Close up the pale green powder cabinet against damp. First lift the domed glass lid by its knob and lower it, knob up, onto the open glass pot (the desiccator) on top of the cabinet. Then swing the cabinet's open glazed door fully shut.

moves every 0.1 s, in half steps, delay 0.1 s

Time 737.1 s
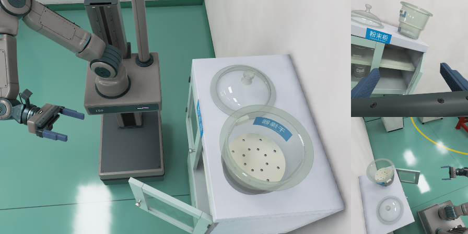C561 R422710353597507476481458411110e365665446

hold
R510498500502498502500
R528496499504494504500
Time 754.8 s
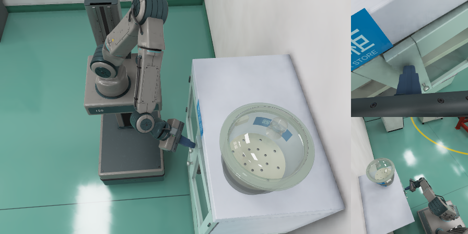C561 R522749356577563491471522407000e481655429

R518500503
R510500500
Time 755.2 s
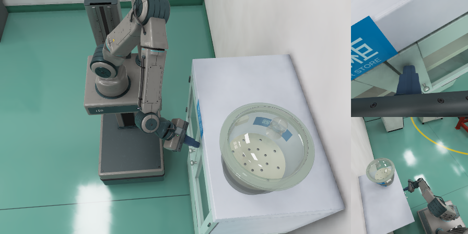C561 R525749356577563491471522407000e482655429

hold
R488494499
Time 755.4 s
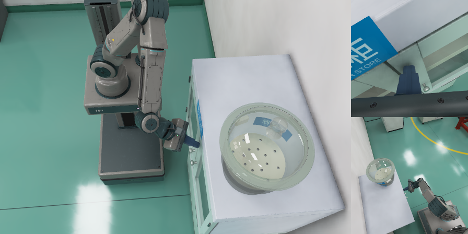C561 R525749356577563491472522407000e481655429

R470488499500500500540
R442478499500500500540
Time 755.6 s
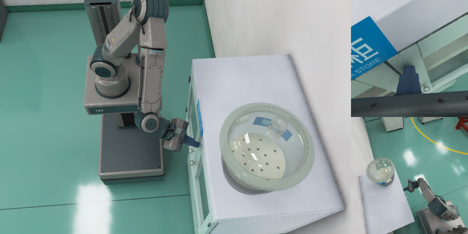C561 R523748356577563491472522407000e480654428

R424468501500500500540
R418464502500500500540
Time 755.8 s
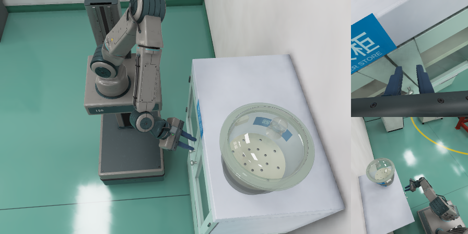C561 R516745356577563491472522407049e474651429

R424464503500500500540
R444472503500500500532e448478506
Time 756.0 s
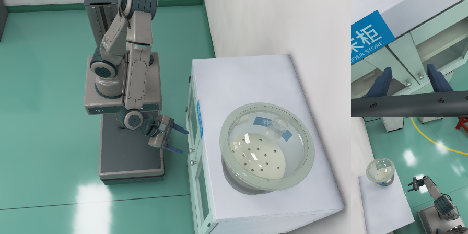C561 R507741357577563491472522407089e468648430

R464482502e462484504
R482492501
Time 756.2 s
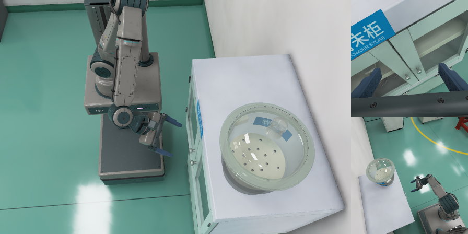C561 R502738357578562491472522407110e463646430

hold
hold
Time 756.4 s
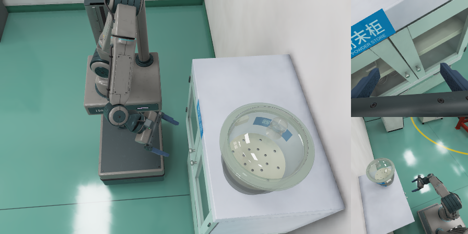C561 R500738357577563491472522407110e463646430

hold
hold
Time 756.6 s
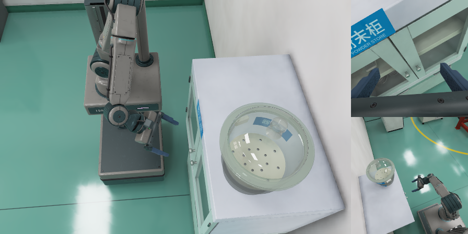C561 R501738357577563491472522407110e463646430

hold
hold
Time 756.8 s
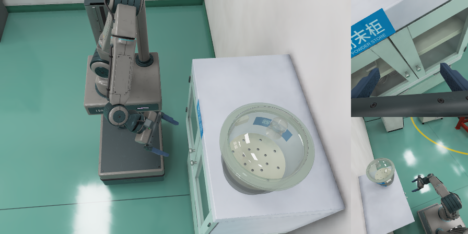C561 R501738357577563491472522407110e463646430

hold
hold
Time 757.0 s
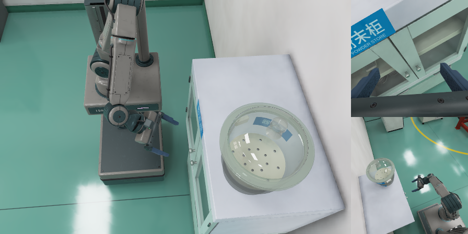C561 R501738357577563491472522407110e463646430

hold
hold
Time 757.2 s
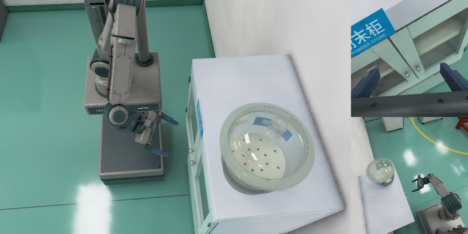C561 R501738357577563491472522407110e463646430

done
